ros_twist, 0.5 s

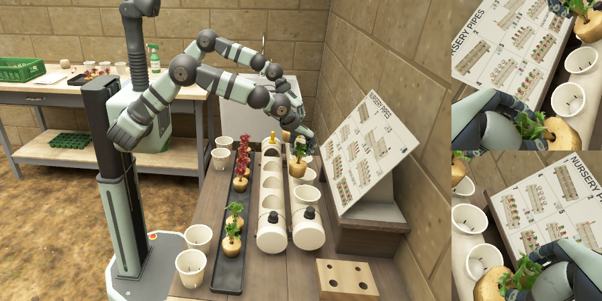R 642 -158 278, 0 -1 -100, 92 39 0, 32, tips 12 19 104, 18 61 105, 4 65 105, -10 62 102. L 630 85 281, 0 -1 -100, -91 42 -1, 29, tips 12 -19 104, 18 -60 105, 3 -61 105, -10 -60 102. Base. Camera 507 -1084 796, -11 86 -50, 99 12 0

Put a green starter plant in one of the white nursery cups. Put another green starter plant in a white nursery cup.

right_twist: {linear: {x: 0.062, y: 0.087, z: -0.028}, angular: {x: 0.00, y: 0.00, z: -0.24}}
right_gripper: {position: 0.017}
right_thumb: {thumb_x: 0.000, thumb_y: 0.000, thumb_z: 0.000}
right_index: {index_x: 0.000, index_y: 0.000, index_z: 0.000}
right_middle: {middle_x: 0.000, middle_y: 0.000, middle_z: 0.000}
right_ring: {ring_x: 0.000, ring_y: 0.000, ring_z: 0.000}
left_twist: {linear: {x: 0.084, y: 0.058, z: -0.027}, angular: {x: 0.00, y: -0.01, z: 0.29}}
left_gripper: {position: 0.014}
left_thumb: {thumb_x: 0.000, thumb_y: 0.000, thumb_z: 0.000}
left_index: {index_x: 0.000, index_y: 0.000, index_z: 0.000}
left_middle: {middle_x: 0.000, middle_y: 0.000, middle_z: 0.000}
left_ring: {ring_x: 0.000, ring_y: 0.000, ring_z: 0.000}
cmd_vel: {linear: {x: 0.000, y: 0.000}, angular: {z: 0.000}}
